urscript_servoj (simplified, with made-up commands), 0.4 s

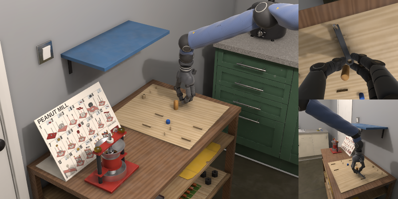R joints 77 49 -119 39 -54 22 -47, 815 -826 855, 4 -3 -100, -73 68 -4, 8, tips 0 -16 176, 15 15 178, -15 15 178. Torso joints 917. Base. Camera 760 1351 2129, 10 -86 -51, -99 -10 -1
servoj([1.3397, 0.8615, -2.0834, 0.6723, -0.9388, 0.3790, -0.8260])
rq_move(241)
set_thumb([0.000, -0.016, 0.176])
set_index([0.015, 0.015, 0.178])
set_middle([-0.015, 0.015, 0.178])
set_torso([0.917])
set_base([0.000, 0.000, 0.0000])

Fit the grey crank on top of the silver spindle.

servoj([1.3722, 1.0312, -1.9101, 1.0540, -0.9600, 0.0490, -0.7272])
rq_move(255)
set_thumb([0.000, 0.000, 0.169])
set_index([0.015, 0.001, 0.172])
set_middle([-0.015, 0.004, 0.173])
set_base([0.000, 0.000, 0.0009])
